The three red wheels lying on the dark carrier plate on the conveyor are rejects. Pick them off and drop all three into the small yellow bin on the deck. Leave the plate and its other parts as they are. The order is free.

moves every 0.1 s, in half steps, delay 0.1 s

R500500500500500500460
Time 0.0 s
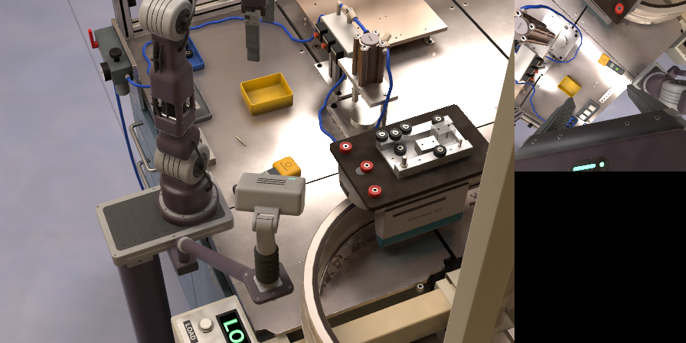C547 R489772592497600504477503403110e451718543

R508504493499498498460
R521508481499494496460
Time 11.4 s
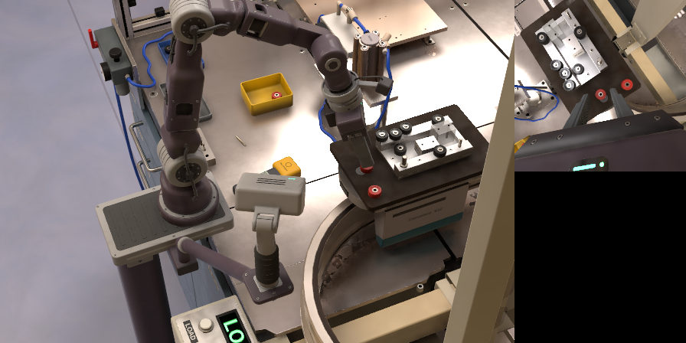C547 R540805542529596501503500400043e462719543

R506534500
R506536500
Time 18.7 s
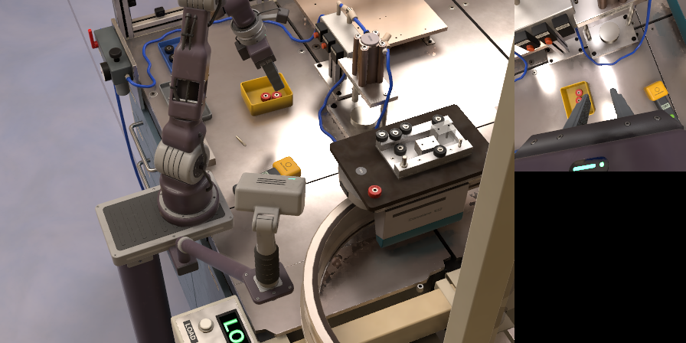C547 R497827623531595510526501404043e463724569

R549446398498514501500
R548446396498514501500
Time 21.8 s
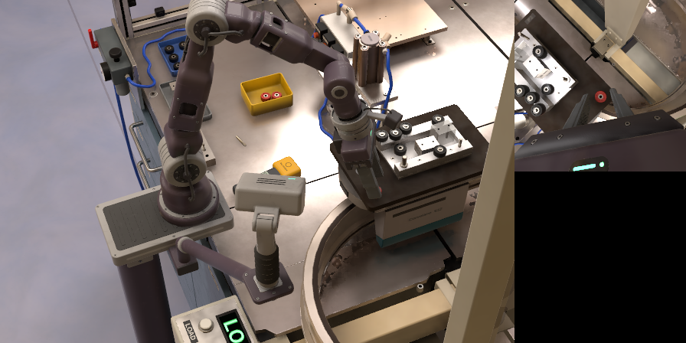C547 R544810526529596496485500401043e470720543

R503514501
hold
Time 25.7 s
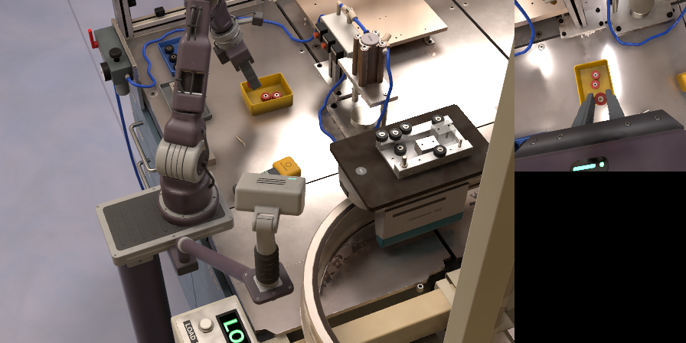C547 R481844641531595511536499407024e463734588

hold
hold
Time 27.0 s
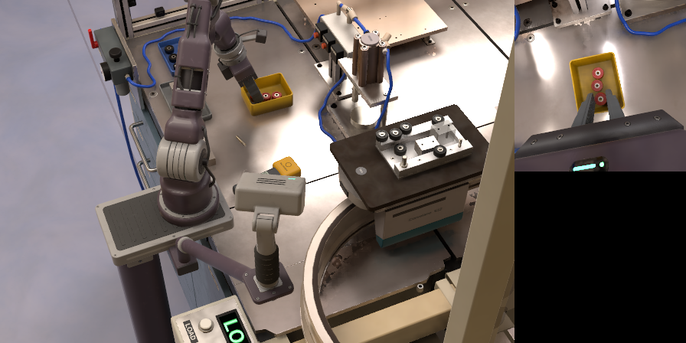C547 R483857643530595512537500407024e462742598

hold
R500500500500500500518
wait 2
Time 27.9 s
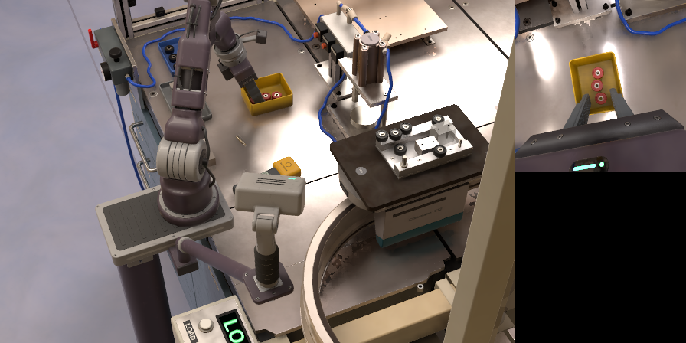C547 R483857643530595512537500407042e461742598

R493452498
R491432492
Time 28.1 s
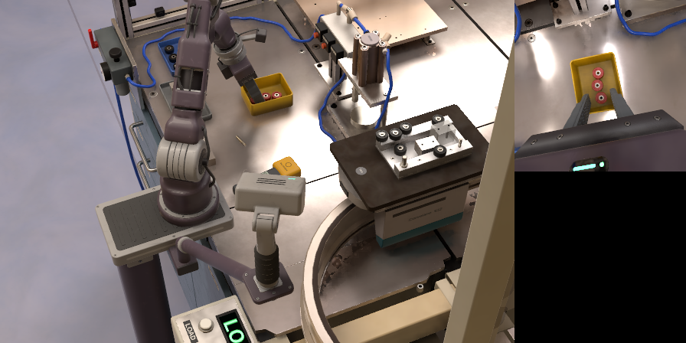C547 R483855643530595512537500407042e462741597

R486414483
R484402471
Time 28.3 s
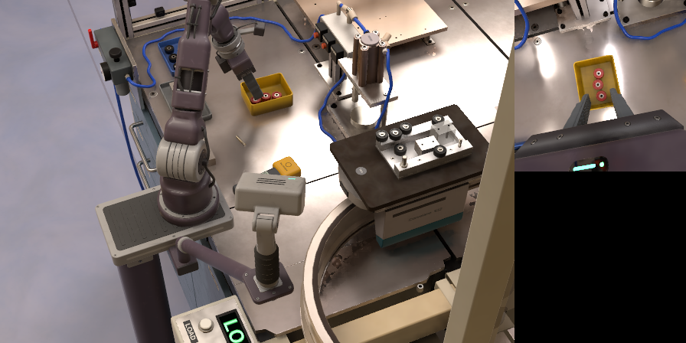C547 R482849642530594512537500407042e462738593

R481400462
R483410455
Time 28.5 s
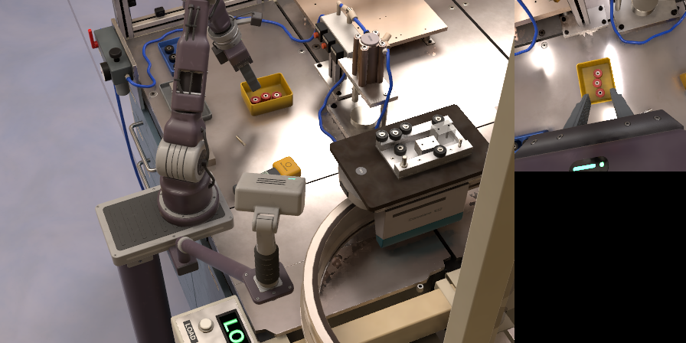C547 R480840640530594513537501407042e461733586

R486428458
R491448465
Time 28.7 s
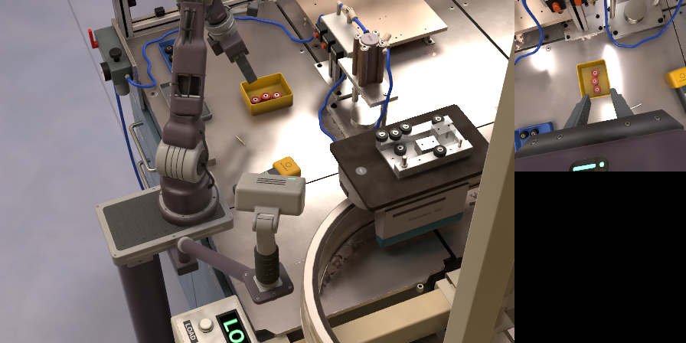C547 R478831636530594513537501407042e460728578

R495468478
R496486489
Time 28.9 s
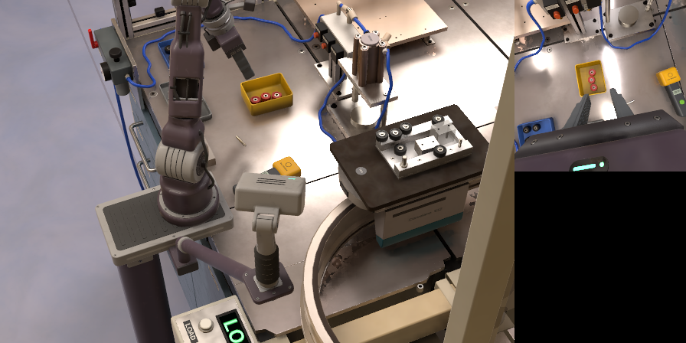C547 R478825632530594513537501407042e458725573

hold
hold
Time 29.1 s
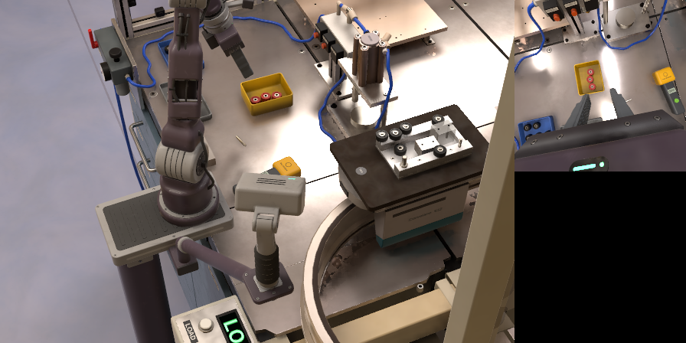C547 R477824631530594512537500407042e458724571

hold
hold
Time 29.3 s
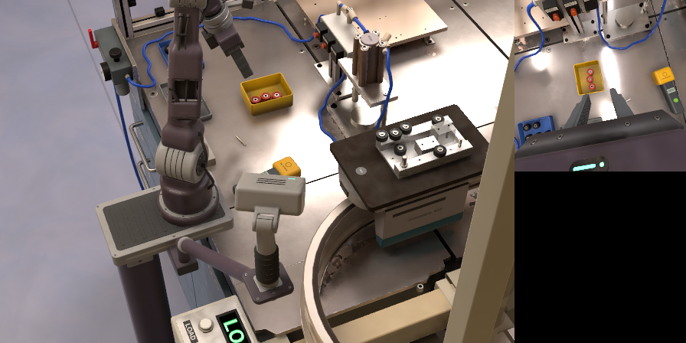C547 R477824631530595512537500407042e458724571

hold
hold
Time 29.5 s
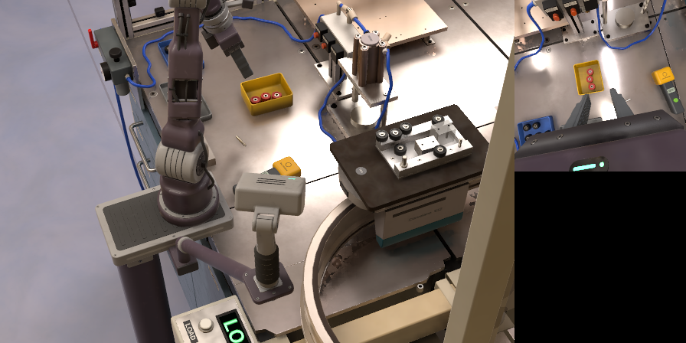C547 R477824631530595512537500407042e458724571

hold
hold
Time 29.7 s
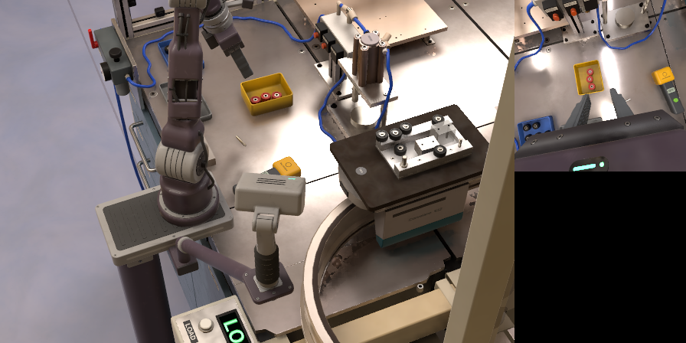C547 R477824631530595512537500407042e458724571

hold
hold
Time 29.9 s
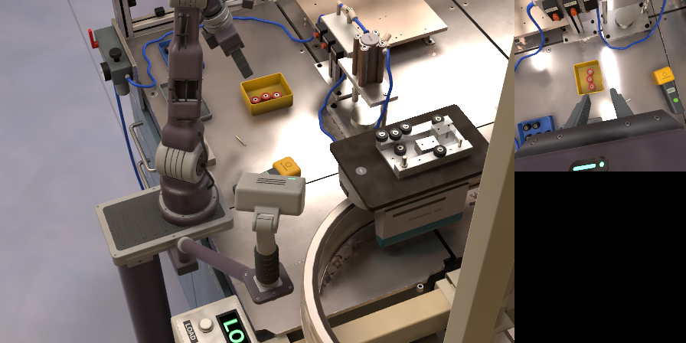C547 R477824631530595512537500407042e458724571

done
